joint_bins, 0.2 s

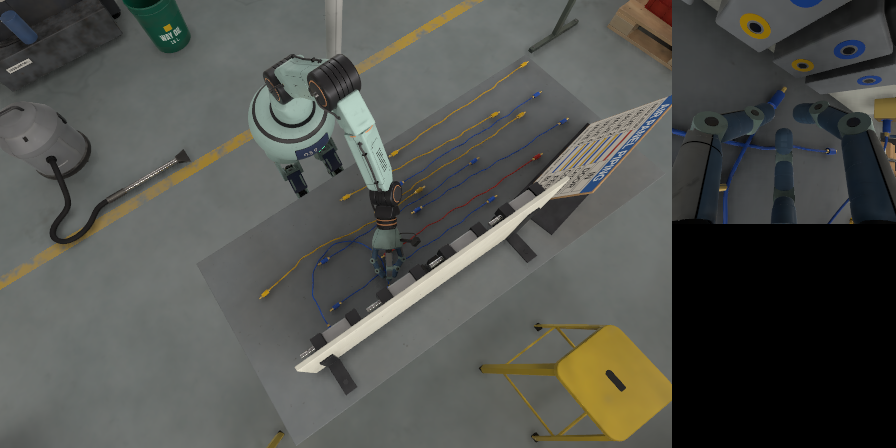R joints -4 35 106 59 -34 27, 631 -74 898, 69 -43 -59, -20 -89 41, 20, tips 0 -19 146, 16 9 145, -15 9 146. Torso joints 243. Base. Camera 844 -285 2083, -35 13 -93, 54 84 -8

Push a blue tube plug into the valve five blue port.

132 137 115 129 132 123 22 128 129 128 127 127 129 128 128 129 128 128 128 128
